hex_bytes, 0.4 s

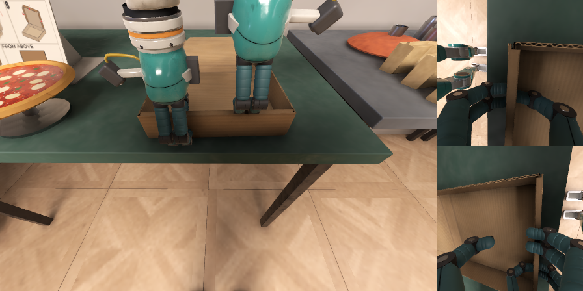R 42 143 249, 0 94 34, 2 34 -94, 45, tips 0 -32 129, 12 31 130, -12 31 130. L -67 207 204, 1 100 -1, -3 1 100, 5, tips 0 13 129, 12 -10 129, -12 -10 129. Base. Head 0 50. Camera 217, 0 77 64, 100 0 0

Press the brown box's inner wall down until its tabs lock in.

7F380A7FB800800800A2F800800800800800800800800800800800800800800800FF7800800800800800800800800800800800800800800
